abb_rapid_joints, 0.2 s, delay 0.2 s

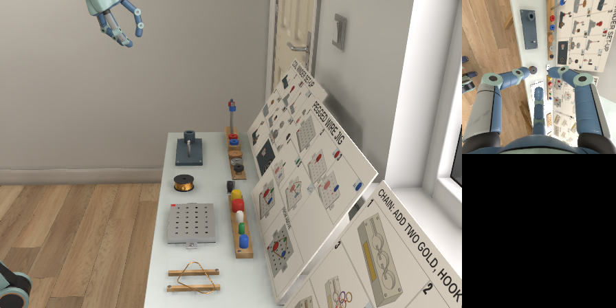R joints -15 -4 121 -7 27 58, 455 116 1134, 49 11 -87, 70 -64 32, 37, tips 0 -27 147, 23 13 146, -23 13 146. Torso joints 291. Base. Camera 489 -1154 1357, 17 90 -40, 98 -18 2
MoveAbsJ [-15.4,-4.0,120.9,-6.8,26.6,58.4], vmax, fine, tool0;
g_MoveTo 37.2;
Set_thumb [0.0,-26.8,146.6];
Set_index [22.8,13.2,146.5];
Set_middle [-23.1,13.3,146.4];
Set_torso [291.0];
Set_base [0.0,0.0,0.0];

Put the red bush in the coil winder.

MoveAbsJ [-17.9,-5.1,122.9,-0.3,21.3,78.3], vmax, fine, tool0;
g_MoveTo 38.0;
Set_thumb [0.0,-27.2,147.0];
Set_index [23.2,13.5,146.6];
Set_middle [-23.5,13.6,146.6];
